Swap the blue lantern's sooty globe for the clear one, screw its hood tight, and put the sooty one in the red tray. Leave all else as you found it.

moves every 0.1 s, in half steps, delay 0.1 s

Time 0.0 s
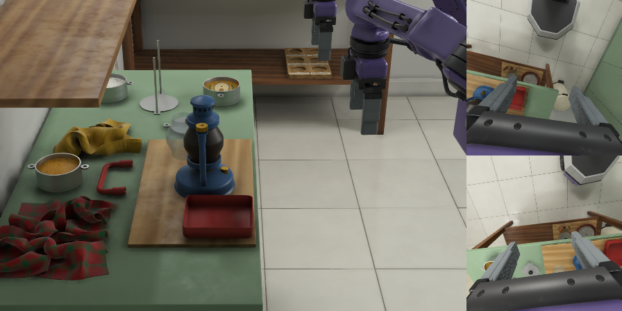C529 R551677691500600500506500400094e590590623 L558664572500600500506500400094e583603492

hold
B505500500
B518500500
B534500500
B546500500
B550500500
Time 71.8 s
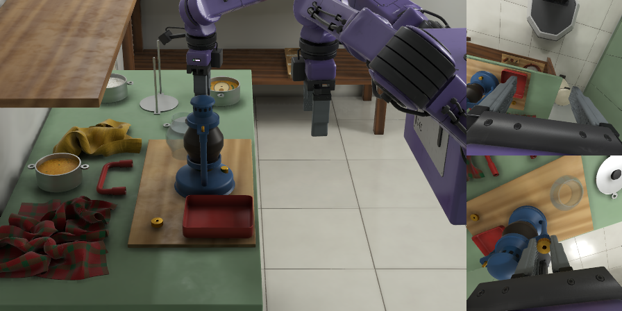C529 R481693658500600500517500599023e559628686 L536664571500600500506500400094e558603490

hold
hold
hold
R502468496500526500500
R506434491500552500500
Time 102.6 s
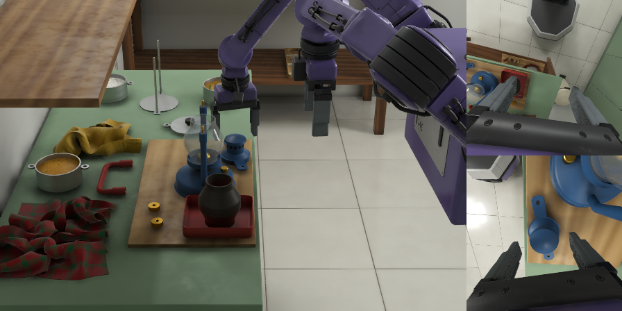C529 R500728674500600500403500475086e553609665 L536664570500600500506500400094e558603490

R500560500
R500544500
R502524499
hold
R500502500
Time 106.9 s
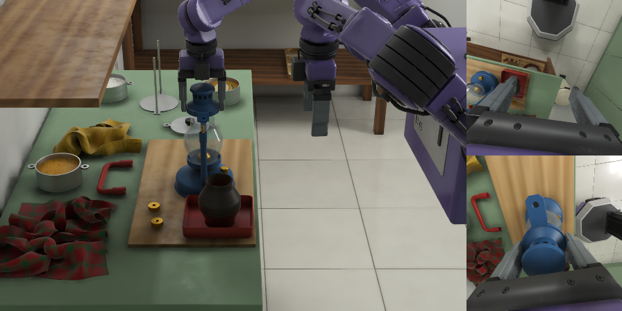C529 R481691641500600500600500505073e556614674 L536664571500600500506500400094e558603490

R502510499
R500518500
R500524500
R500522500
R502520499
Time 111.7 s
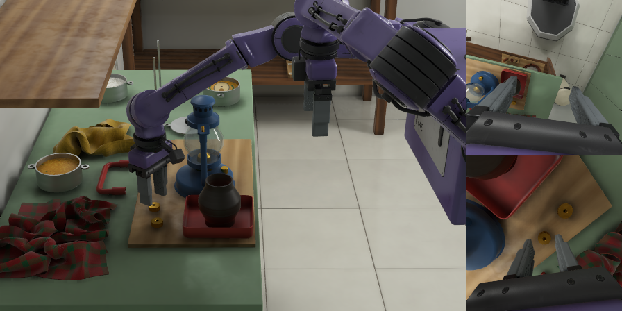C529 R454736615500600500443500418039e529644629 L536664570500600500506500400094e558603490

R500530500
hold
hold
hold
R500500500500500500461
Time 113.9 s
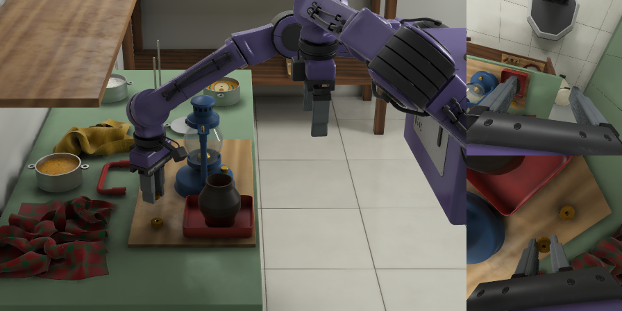C529 R454731615500600500456500410023e529641629 L536664571500600500506500400094e558603490

R581386481499372498500e547372558
R609404477501368497500e560380566
R631426477501366497500e568394572
R639438486501366497500e573414584
R634436508501364497500e577436600
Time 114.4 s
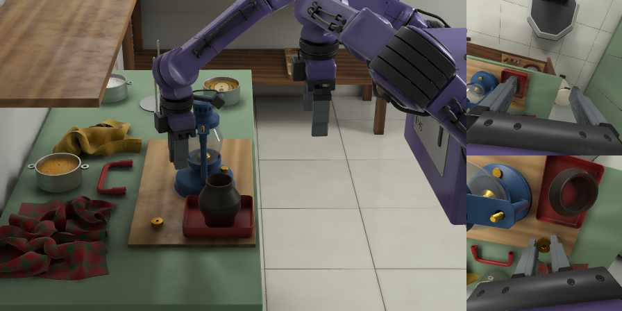C529 R472709612499600500547501412023e540614642 L536664570500600500506500400094e558603490

R623428535501364497500e583458618
R598418567501366497500e588484631
R571414592501366497500
R531418611502366499500
R496426622502366499500
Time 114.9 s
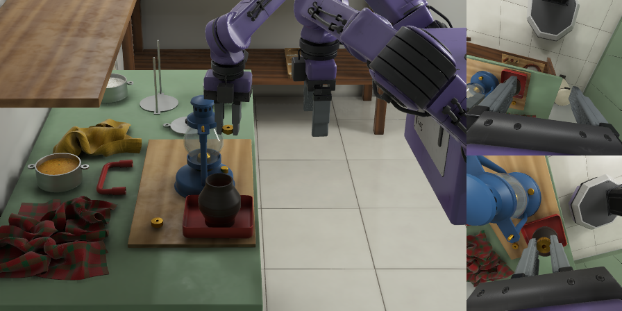C529 R497692620499600500600501496023e559605668 L536664570500600500506500400094e558603490

R460438626502366499500
R436452625502368499500e498562549
R423472617502372499500e480560527
R422494608503382501500e470552512
R441520581503404501500e471546507
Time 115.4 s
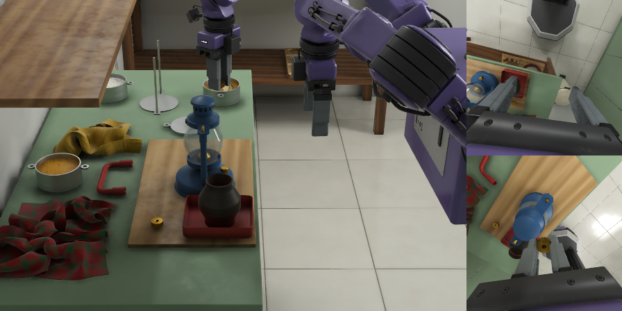C529 R489678647500600499555501584023e564617684 L536664571500600500506500400094e558603490

R463536553503428501500
R485532524501458502500
R494516509500482500500
R499504503
hold
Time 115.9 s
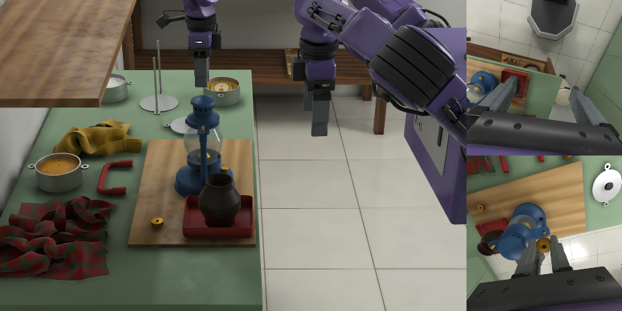C529 R481683658500600500506500600023e560625685 L536664571500600500506500400094e558603490

hold
R500526500
R500548500
R500556500
R500546500
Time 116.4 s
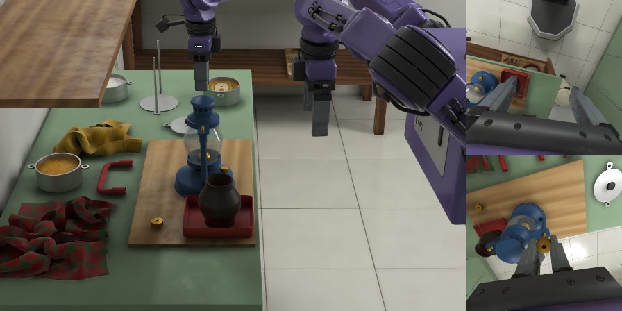C529 R481687658500600500506500600023e560626685 L536664570500600500506500400094e558603490

R500534500
R502526499
hold
hold
hold
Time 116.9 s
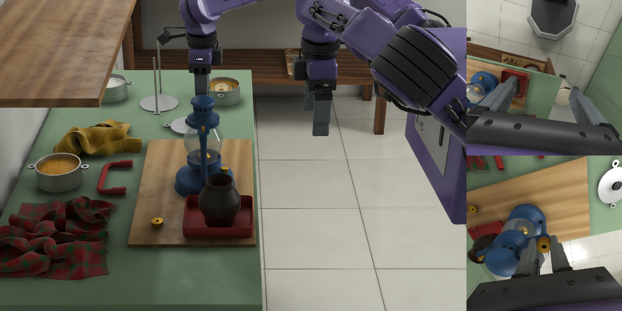C529 R481693658499600500506500600023e559628686 L537664570500600500506500400094e558603490

R500508500
R500496500
R500484500
R500472500
R502472499
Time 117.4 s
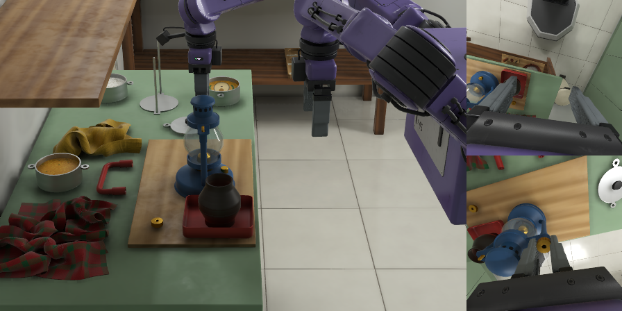C529 R480693658500600500506500600023e559627685 L536664571500600500506500400094e558603490

hold
hold
hold
hold
R500512500
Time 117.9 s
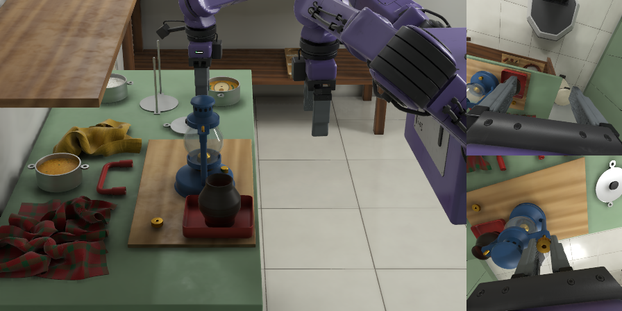C529 R481689658500600500506500600023e560626685 L536664570500600500506500400094e558603490

R502520499
R502526499
R500522500
R500520500
R500516500
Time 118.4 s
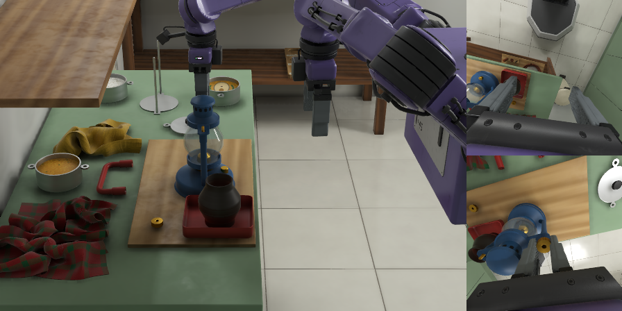C529 R481693658500600500506500600023e559627685 L536664571500600500506500400094e558603490

hold
hold
hold
hold
R500502500500550500500e499498498
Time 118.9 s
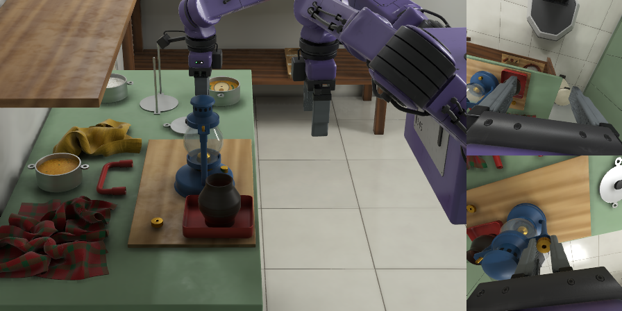C529 R481695658500600500506500600023e559628685 L536664571500600500506500400094e558603490

R500502500500600500500
R500502500500636500500
R500502500500644500500
R500502500500644500500e500468481
R500502500500644500500
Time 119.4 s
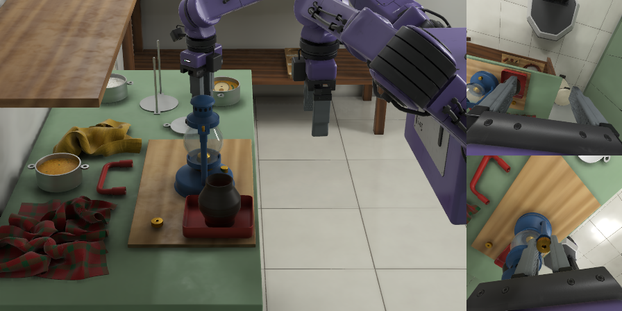C529 R481695658500600500569500572023e559624684 L536664570500600500506500400094e558603490

R500502500500644500500
R500502500500644500500e497464473
R500502500500646500500
R501502502500646500500
R503502501500644500500e497460462
